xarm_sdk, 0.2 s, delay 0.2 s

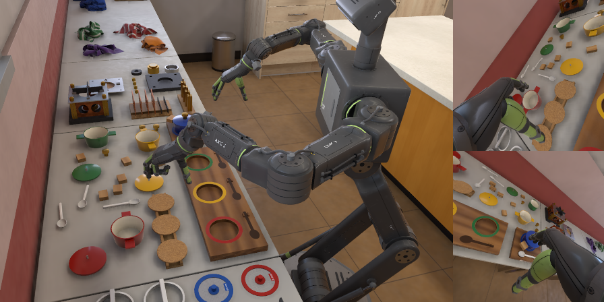R 387 -336 226, -1 0 -100, 100 0 -1, 96, tips 15 -12 123, 21 106 124, 4 106 125, -13 107 122, -28 104 102. L 567 163 216, 0 0 -100, -97 26 0, 96, tips 15 12 123, 23 -106 124, 6 -106 125, -10 -40 66, -21 -39 60. Base. Camera 432 1082 936, -2 -83 -56, -100 0 4
right.set_servo_cartesian([387.5, -335.9, 226.5, -179.3, -0.1, 90.3])
right.set_gripper_position(850)
right.move_thumb(15.0, -12.1, 123.1)
right.move_index(21.1, 105.7, 124.2)
right.move_middle(3.9, 106.3, 125.3)
right.move_ring(-12.5, 106.7, 121.6)
right.move_little(-28.2, 104.4, 102.2)
left.set_servo_cartesian([567.3, 162.9, 216.3, -180.0, 0.3, -104.9])
left.set_gripper_position(850)
left.move_thumb(15.1, 12.3, 123.0)
left.move_index(23.3, -105.5, 124.3)
left.move_middle(5.9, -106.2, 125.3)
left.move_ring(-10.0, -40.2, 66.5)
left.move_little(-21.1, -39.2, 59.7)
base.move(0.0, 0.0, 0.0)

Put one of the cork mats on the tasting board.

right.set_servo_cartesian([387.5, -336.2, 226.4, -179.3, -0.1, 90.2])
right.move_thumb(14.9, -12.0, 123.1)
right.move_ring(-12.6, 106.7, 121.6)
left.set_servo_cartesian([567.0, 164.0, 167.1, -180.4, 0.0, -104.9])
left.move_thumb(15.0, 12.0, 123.1)
left.move_index(22.6, -105.6, 124.2)
left.move_middle(5.5, -106.2, 125.3)
left.move_ring(-10.1, -40.4, 66.4)
left.move_little(-21.4, -39.0, 60.1)
